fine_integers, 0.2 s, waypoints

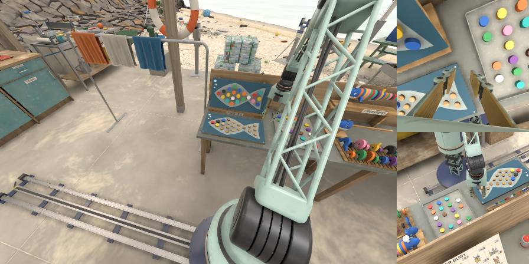R 505 -662 90, 1 1 -100, -95 -32 -1, 46. Base. Camera 51 173 772, 60 -32 -73, -46 -89 0
50464,-66163,9028,-25424,18187,27,4636,0,0,0

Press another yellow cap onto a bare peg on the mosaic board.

44852,-74323,8943,-25549,18230,-1,4634,0,-2,4
